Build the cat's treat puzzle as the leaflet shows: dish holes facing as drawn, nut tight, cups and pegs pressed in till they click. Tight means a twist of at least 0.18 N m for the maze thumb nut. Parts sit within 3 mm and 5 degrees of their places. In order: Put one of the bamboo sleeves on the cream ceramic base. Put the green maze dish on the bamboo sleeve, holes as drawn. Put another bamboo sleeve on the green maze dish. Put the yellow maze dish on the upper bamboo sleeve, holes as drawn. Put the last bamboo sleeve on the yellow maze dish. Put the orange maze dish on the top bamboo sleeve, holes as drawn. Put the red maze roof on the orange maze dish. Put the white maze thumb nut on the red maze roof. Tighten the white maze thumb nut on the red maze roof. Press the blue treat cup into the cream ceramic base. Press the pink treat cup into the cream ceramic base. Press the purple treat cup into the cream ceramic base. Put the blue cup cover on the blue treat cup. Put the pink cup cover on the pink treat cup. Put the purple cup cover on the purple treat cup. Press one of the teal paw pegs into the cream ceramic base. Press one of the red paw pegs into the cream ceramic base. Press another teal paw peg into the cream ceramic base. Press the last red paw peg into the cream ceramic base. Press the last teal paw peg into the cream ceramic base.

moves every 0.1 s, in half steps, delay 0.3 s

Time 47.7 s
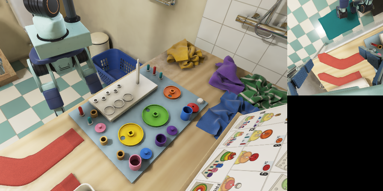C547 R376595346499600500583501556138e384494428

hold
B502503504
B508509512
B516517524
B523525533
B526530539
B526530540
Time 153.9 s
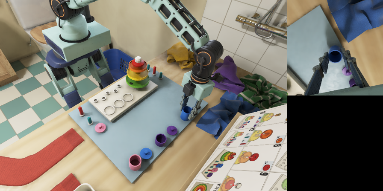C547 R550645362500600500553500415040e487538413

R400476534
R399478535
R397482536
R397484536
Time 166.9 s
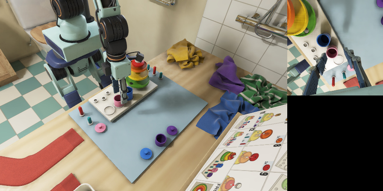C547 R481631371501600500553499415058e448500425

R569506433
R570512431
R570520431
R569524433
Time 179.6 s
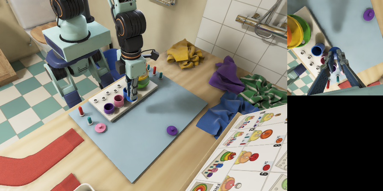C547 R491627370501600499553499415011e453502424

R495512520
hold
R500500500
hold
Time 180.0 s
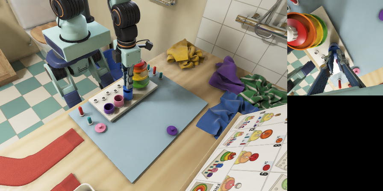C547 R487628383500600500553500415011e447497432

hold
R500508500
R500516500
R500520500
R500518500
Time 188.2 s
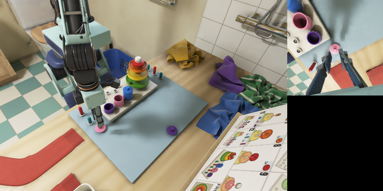C547 R461639345500600500553500415027e446508407

R500552500
R499540501
R499522501
hold
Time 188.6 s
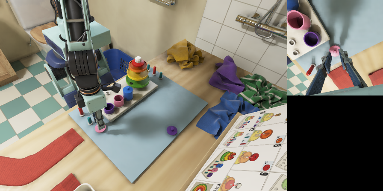C547 R461645345500600500553500415027e447511404

hold
hold
R500500500500500500474
hold
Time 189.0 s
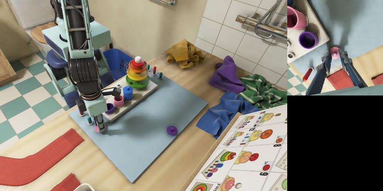C547 R461649345500600500553500415027e448513401

hold
hold
hold
hold
hold
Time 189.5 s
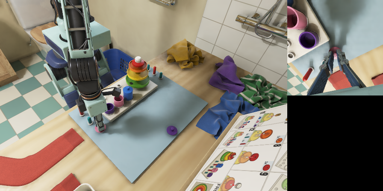C547 R461649345500600500553500415012e448513401

hold
R501474501
R506448508
R514426528
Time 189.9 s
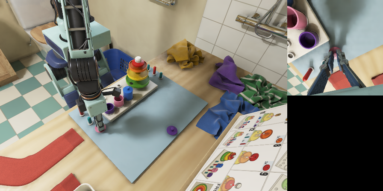C547 R461649345500600500553500415011e448513401

R527420549
R539426566
R546442579
R552464587
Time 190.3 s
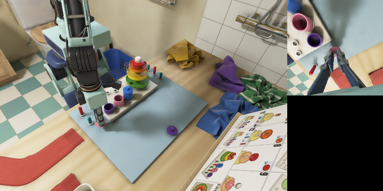C547 R463640348501600500553500415011e446508408

R550486586
R537512565
R522532538
R510528515
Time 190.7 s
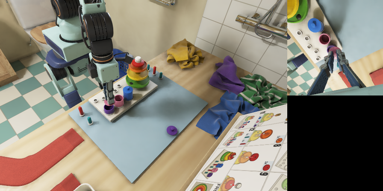C547 R472627365500600499553499415011e444499424

hold
R499500501
hold
R500502500
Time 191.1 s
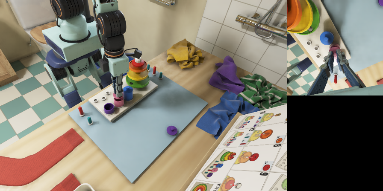C547 R478631374500600500553500415011e447498427

R499508499
R499516499
R499518499
R501518499
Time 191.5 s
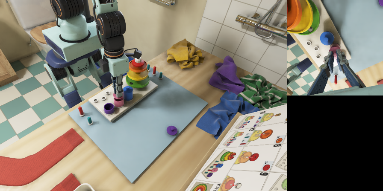C547 R478631374500600500553500415011e447499427

R500518500
R500518500
R500512500
hold
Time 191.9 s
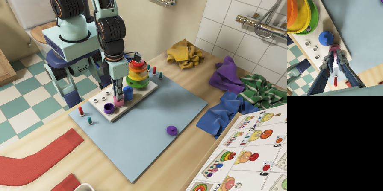C547 R478635374500600500553500415011e448500425

hold
R500510500500500500517
hold
hold
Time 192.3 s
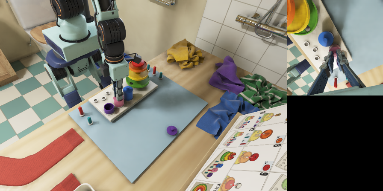C547 R477636374500600500553500415011e449500424

hold
hold
R500506500500500500497
hold
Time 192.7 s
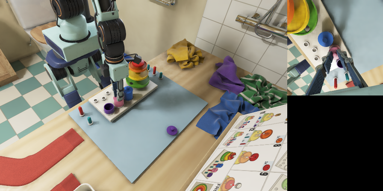C547 R478636374500600500553500415026e449500424

R500506500500500500496
hold
hold
hold
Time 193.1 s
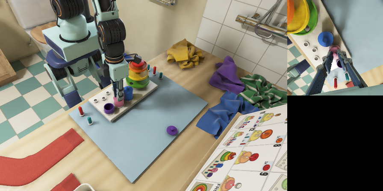C547 R478636374500600500553500415023e449500424

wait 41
R500498500
R500480500
R515462493
R539452480500500500504
R562462465
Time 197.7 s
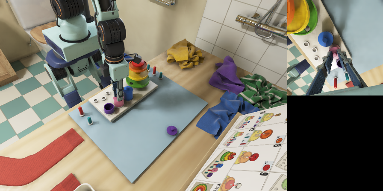C547 R478636374500600500553500415024e449500424

R577480458
R583496455e543534464
R587506454
R586512452
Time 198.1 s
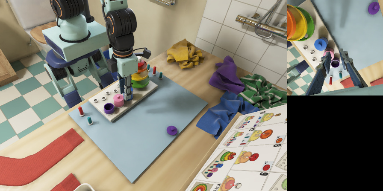C547 R487627369500600500553500415029e450500426

R589516452
R587520454
R584524454
R582528457
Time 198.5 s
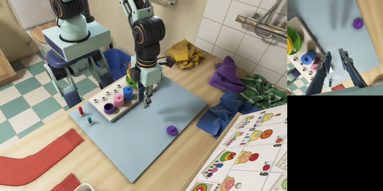C547 R506628359499600500553501415029e460509418

R579530457
R570532463
R549532473
R528522486
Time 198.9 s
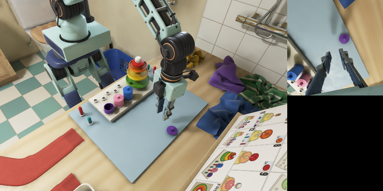C547 R524633349499600501553501415029e472523410

R511510494
R503500497
hold
hold
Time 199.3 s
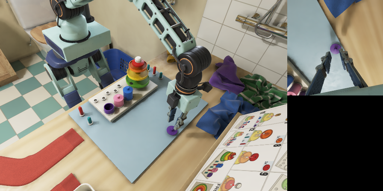C547 R534639344499600500553501415029e479536404

R500524500
R499546499
R499554499
R500540500
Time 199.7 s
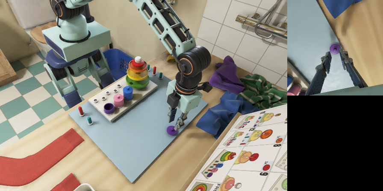C547 R534639344500600500553500415029e479536404

R499522501
hold
hold
R500500500500500500472
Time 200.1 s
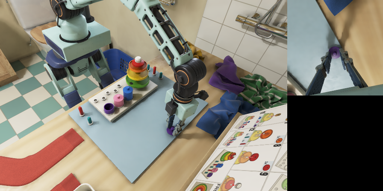C547 R534649344500600500553500415029e481541403

hold
hold
hold
hold
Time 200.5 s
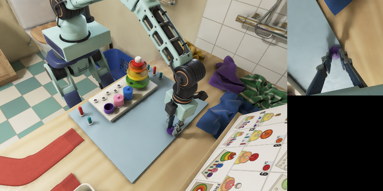C547 R534649344500600500553500415021e481541403

hold
hold
hold
R494480500
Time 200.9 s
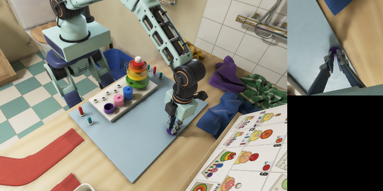C547 R534649344500600500553500415011e481541403

R484460504
R458448515
R431450522
R413454526
R407462529
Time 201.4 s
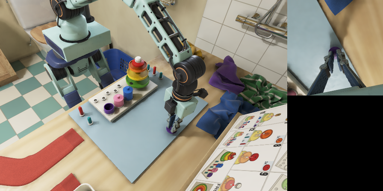C547 R532645344500600500553500415011e480537404

R408470531
R406474531
R404478529
R404482529
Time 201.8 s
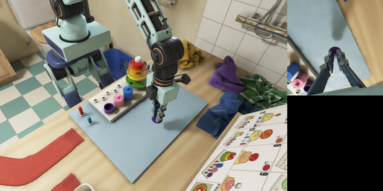C547 R515635350501600499553499415011e469520410

R403486531
R403490531
R406498531
R411506528
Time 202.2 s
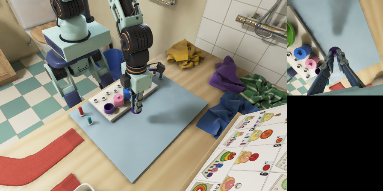C547 R494631356501600500553499415011e457508416

R432520520
R463530512
R486524506
hold
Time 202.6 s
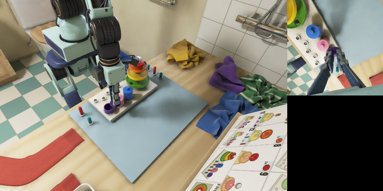C547 R473630363501600500553499415011e446500422

hold
hold
R499508499
R499516499
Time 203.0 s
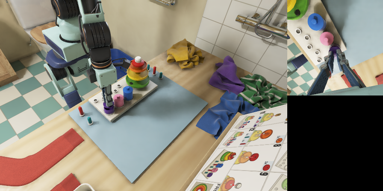C547 R468634365500600500553500415011e446501420

R500518500
R500518500
R500518500e498506487
R500518500
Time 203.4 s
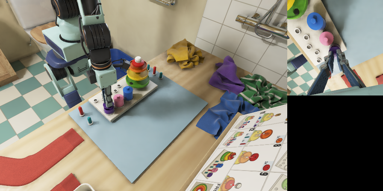C547 R468636364500600500553500415011e446501419

hold
R500510500
hold
hold
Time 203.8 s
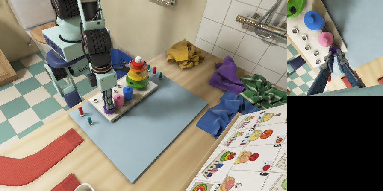C547 R468639364500600500553500415011e446503417

R500510500500500500517
hold
hold
hold
R500506500500500500497
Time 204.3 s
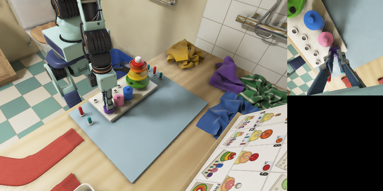C547 R468639364500600500553500415017e446503417

hold
R500496500500498500500
R501476501500496500500
R520454503500486500500
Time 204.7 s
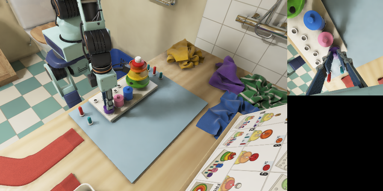C547 R468639364500600500553500415024e446503417

R551438505500474500500
R578446512501464501503
R595462515500462500500
R602478522500462500500
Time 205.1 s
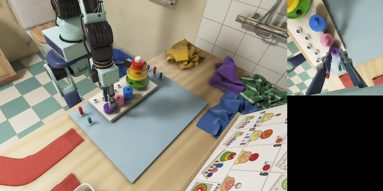C547 R471632365500600500560500420026e445501420

R604488531500460500500
R599496539500460500500
R595500549501462499500
R587504560501462499500
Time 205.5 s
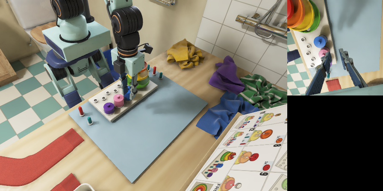C547 R492625369500600500580500440029e449501424

R579510571501462499500
R569512581499462499500
R557514587499462499500
R545518597501462499500
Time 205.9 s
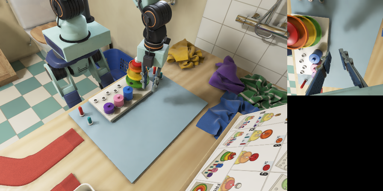C547 R512625380499600500594501466029e456504425

R535520599501462499500
R528522603501460499500
R519522600500462500500
R514524589500468500500
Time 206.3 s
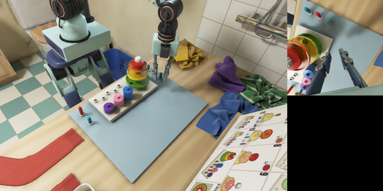C547 R523629400500600500600500494029e461504430

R508524569501478499500
R505518544501486499500
R502510518
hold
